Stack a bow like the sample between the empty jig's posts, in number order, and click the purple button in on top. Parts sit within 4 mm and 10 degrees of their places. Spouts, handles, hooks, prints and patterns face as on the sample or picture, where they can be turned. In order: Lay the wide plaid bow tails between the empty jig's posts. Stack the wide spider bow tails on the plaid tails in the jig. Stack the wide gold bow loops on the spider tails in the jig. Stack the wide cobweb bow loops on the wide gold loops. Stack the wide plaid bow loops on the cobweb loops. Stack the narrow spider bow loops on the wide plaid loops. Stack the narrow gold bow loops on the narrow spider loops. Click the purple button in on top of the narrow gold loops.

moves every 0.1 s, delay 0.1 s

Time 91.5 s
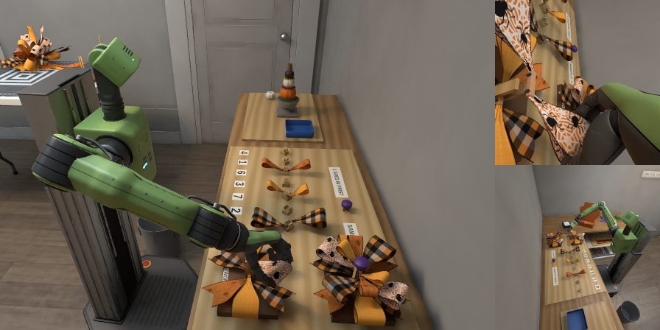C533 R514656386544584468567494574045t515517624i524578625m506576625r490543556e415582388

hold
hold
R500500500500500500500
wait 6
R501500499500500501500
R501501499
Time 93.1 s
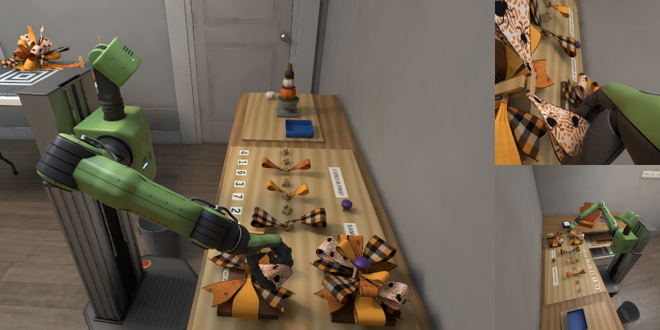C533 R514659386543584465568496574045t515517624i524578625m506576625r490543556e416582388

R500505501499500500500
hold
hold
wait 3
R499505500
R499513500e501510499
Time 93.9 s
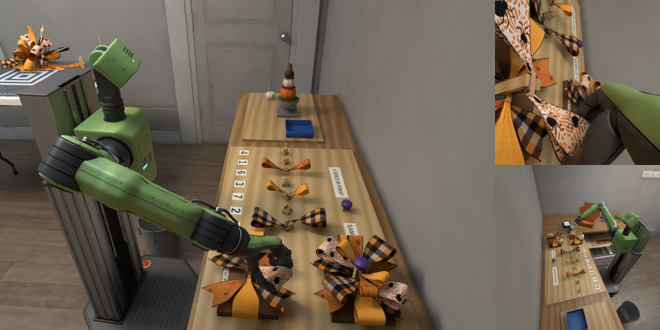C533 R514661387543583465568497574045t515517624i524578625m506576625r490543556e417584388

R500520500e501518500
R501521500e500521501
R501514500e500515501
hold
hold
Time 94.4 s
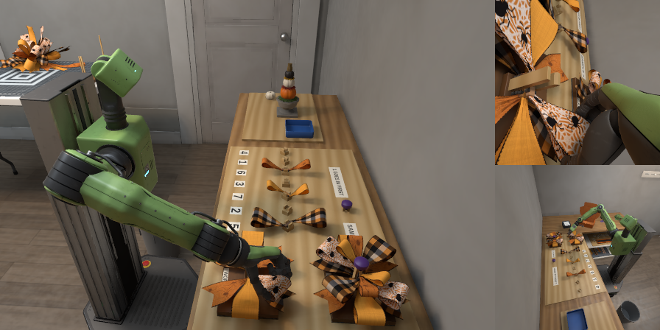C533 R514669386542583464568497574045t516517624i524578625m506576625r490543556e417592388

hold
Rt499510499i499493500
hold
Rt500507500i499496500m500497500
Rt501502500i500499500m500499500
R500500500t501499500i501501500m500501500
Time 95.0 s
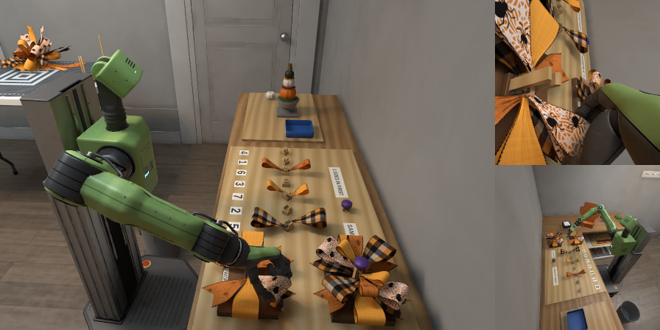C533 R514669387542583464568497574046t515516624i523578625m506577626r490543556e417591388

Rt501498500i501503500m500502500
Rt500497500i501504500m500504500
Rt500495500i500506500m500506500r500500501
Rt500487500i500515500m500515499r500498505
Rt500489500i499516500m500514499r500499505
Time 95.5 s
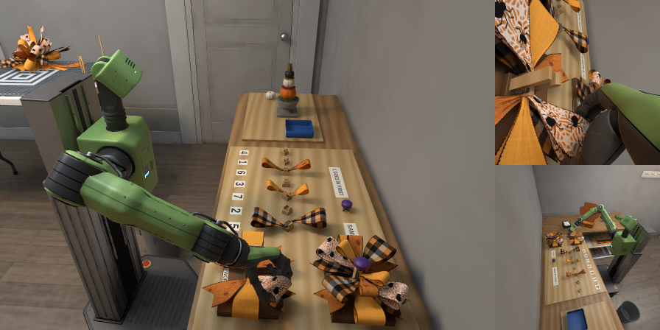C533 R514669386543583464568497574057t515511624i524583625m506583626r490543556e417591388

Ri500508500m500508500r500499505
Ri500499500m500501500r500499505
Rr500499504
Rr500499503
hold
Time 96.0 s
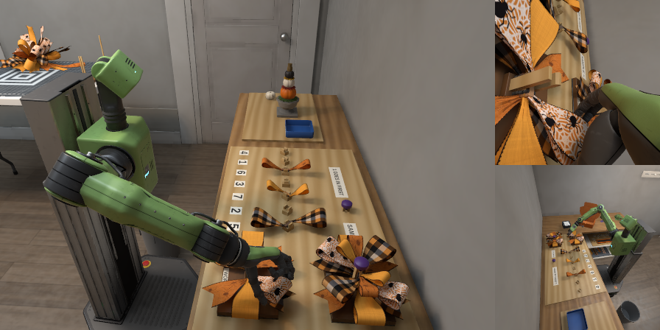C533 R514669386543583464568497574076t515501624i524592625m506593625r490541565e417591388

hold
Rr500500501
hold
hold
R500499500
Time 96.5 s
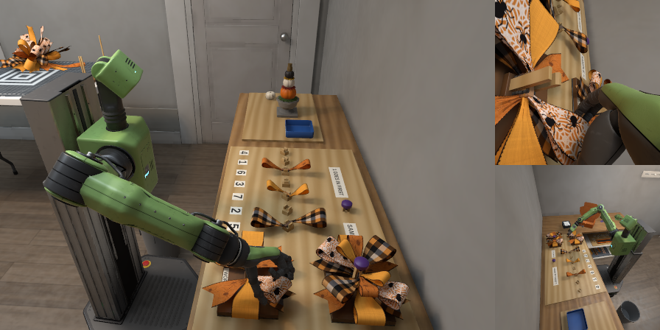C533 R514669386543583464568497574076t515501624i524592625m506593625r490540566e417591388

R500495500e501495500
R500492500e501491500
R500492501e501491500
hold
R500500500
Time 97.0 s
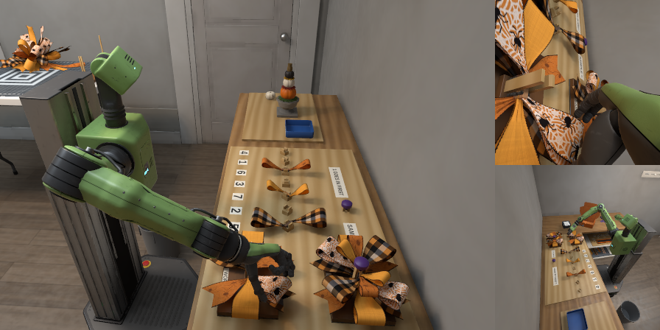C533 R514666387543583464568497574076t515501624i524592625m506593625r490540566e417589388

hold
hold
hold
R500494500501499500500
R500487500502498499500t500497500i500503500m500503500
R499481497504497500500
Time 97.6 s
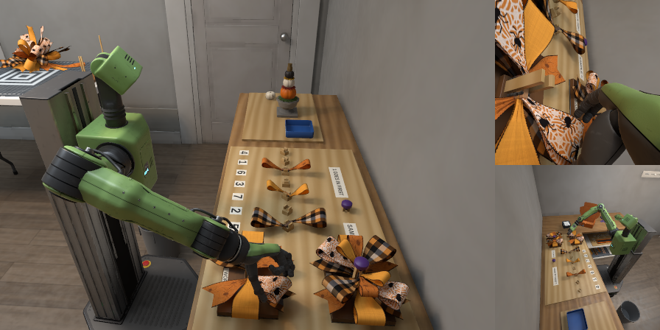C533 R514665386543583465567496574076t515501624i524592625m506593625r490540566e416588388

R496480494505496501500m500502500
R493483489506494502500
R490488486506494503500
R489491484506494503500
R489492485505495503500
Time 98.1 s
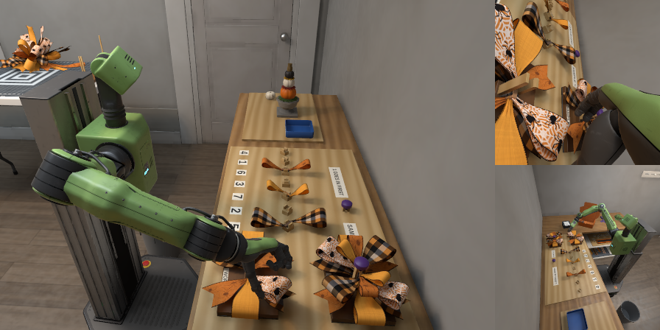C533 R511657382543587478560490579082t515498624i524595625m506595625r490540566e411591385

R490494488504496503500
R492496491503497503500
R496498495
hold
R500499500500500500500
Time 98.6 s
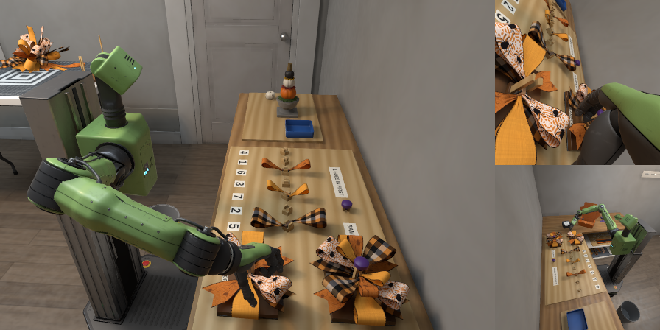C533 R507655378541590485556488582082t515498624i524595625m506595625r490540566e411592384

hold
R500500500
B500500507
B500500520
R501500501 B500500537
R501500502 B500500551
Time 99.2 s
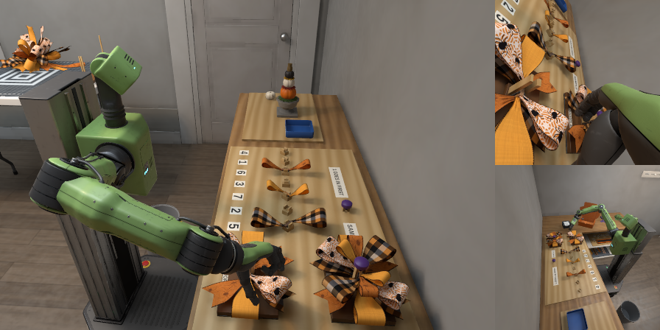C533 R511655382542590487553488584082t515498624i524595625m506595625r490540566e416593385

B500500562
R501499502 B500500571
B500500576
B500500578
R500500501 B500500576
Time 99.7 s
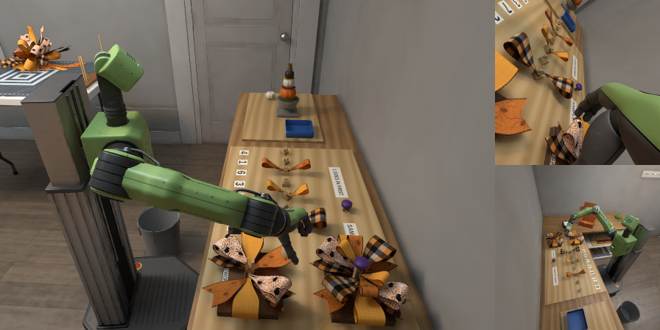C533 R536655416543590497532488594082t515498624i524595625m506595625r490540566e444592398

B500500571
B500500563
R500500499 B500500553
B500500540
B500500525
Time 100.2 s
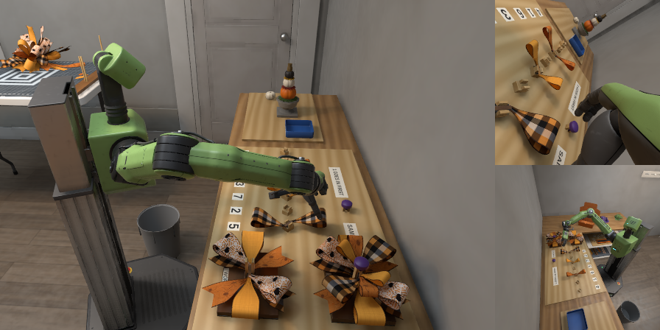C533 R551655455543590507509488599082t515498624i524595625m506595625r490540566e464592413

R500499499
R500499498
hold
hold
hold
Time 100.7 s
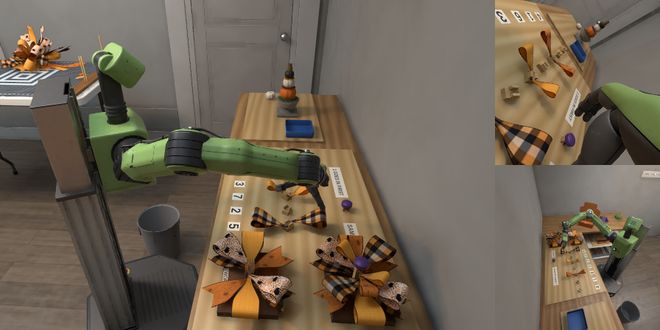C533 R552655457543590508507488599082t515498624i524595625m506595625r490540566e466592414

R500501501
R500510501500500498500
R501521502499500496500
R501533503498501495500
R500539503497502495500
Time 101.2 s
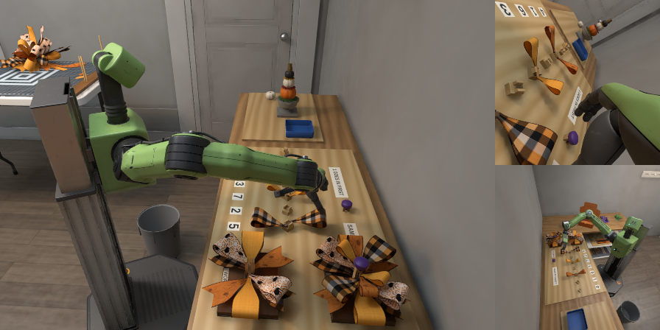C533 R553662457547588506507489599082t515498624i524595625m506595625r490540566e466595412

R499538502497503496500
R499532501496504497500
R499523501496503498500
R499516501497502499500
R500507501
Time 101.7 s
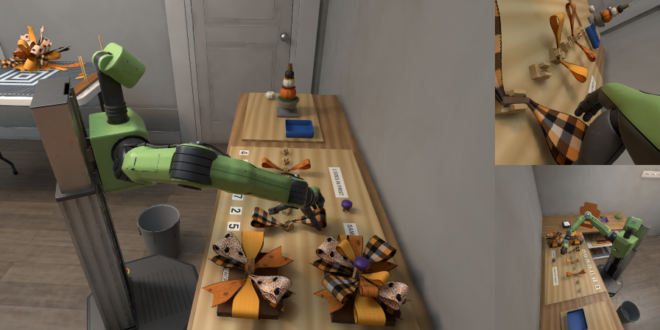C533 R552677458551586498512495599082t515498624i524595625m506595625r490540566e469600411

hold
R500500501500500500500
hold
R500500500
hold
R500500501500500499500
R500499502500501498500t500505500i500496500m500495500
R500499502501501498500t500506500i500495500
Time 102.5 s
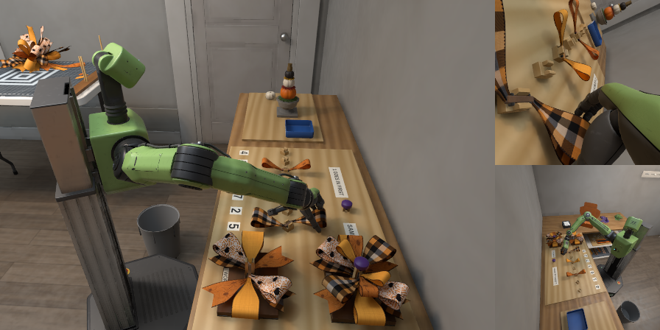C533 R552678458553585497513495599080t515499624i524594625m506594625r490540566e469600411

Rt500506500i500495500m500495500
R499500500t500506500i500495500m500495500
R500500500t500506500i500495500m500495500
Rt500505500i500495500m500495500
Rt500505500i500495500m500495500
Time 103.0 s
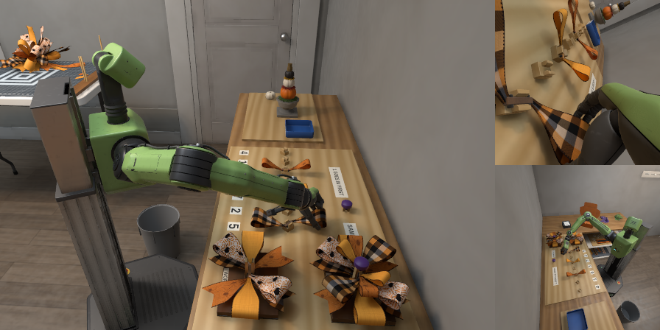C533 R552678458553585498513494599064t515508624i524587625m506587625r490540566e468601411

Rt500505500i500495500m500495500
Rt500505500i500495500m500495500
Rt500504500i500495500m500495500
Rt500504500i500495500m500495500
Rt500499500i500499500m500495500
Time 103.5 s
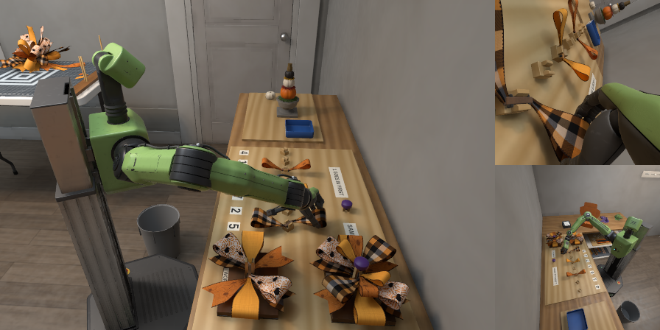C533 R552677458553585498513494599051t515513624i524579625m506579625r490540566e468601411

Rt500503500i500499500m500499500
Rt500508500i499497500m500499500r500500498
Rt500513499i499495499m500498499r500500497
Rm500496499
Rt501512498i500492499m500494498r500500497
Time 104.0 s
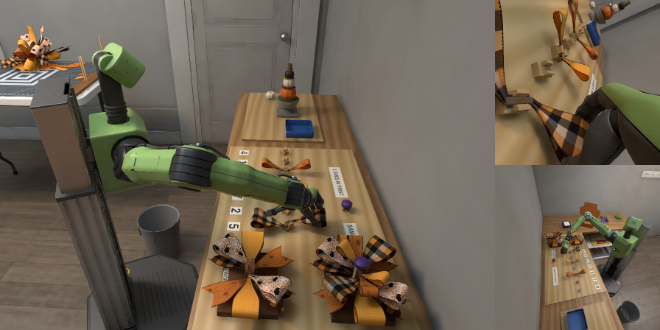C533 R552677458553585498513494599047t515516624i523579625m506578625r490540563e468601411

Rm500494499r500500497
Rt501510499
Rr500500497
hold
Rr500501497
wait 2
R499500501t502511499r500501498
